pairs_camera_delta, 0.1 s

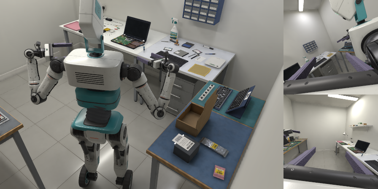R 29 -273 1537, -67 -40 62, 74 -29 61, 128. L -489 -300 1484, 94 -12 31, 29 76 -58, 128. Base. Camera 1900, 2 -79 -61

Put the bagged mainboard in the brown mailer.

R: position x=+0 y=+0 z=-1 rotation rx=+0.1 ry=+0.1 rz=+0.1 | L: position x=+0 y=+1 z=-1 rotation rx=+0.1 ry=+0.0 rz=+0.0 | base forward=+30 left=+0 turn_left=+0.0
